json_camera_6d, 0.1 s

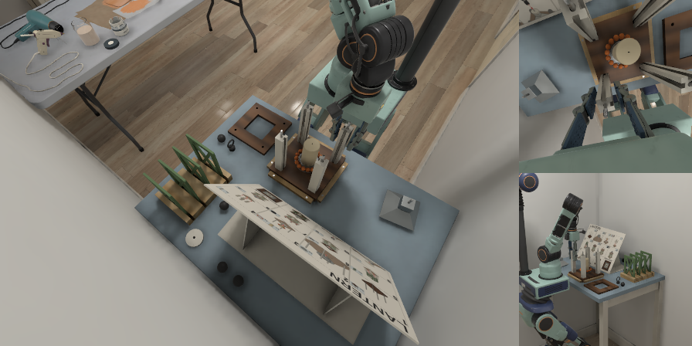R 227 -94 672, 6 46 88, -77 -54 33, 40. Base. Camera 698, -6 -46 -88
{"arm": {"position": [0.227, -0.094, 0.672], "rotation": [-0.633, 0.701, -0.327, -0.772, -0.542, 0.332], "gripper": 0.040}, "base": [0.000, 0.000, 0.000]}

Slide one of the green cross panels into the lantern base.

{"arm": {"position": [0.227, -0.099, 0.662], "rotation": [-0.633, 0.701, -0.327, -0.772, -0.542, 0.333], "gripper": 0.040}, "base": [0.000, 0.000, 0.000]}
